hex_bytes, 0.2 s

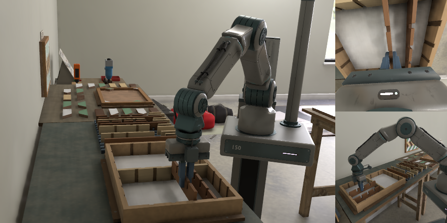R 69 445 912, 0 100 0, 97 0 25, 8. Base. Camera 502, 1 26 96, 100 -5 0

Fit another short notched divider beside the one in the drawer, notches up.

803800892800800800FF1800800800
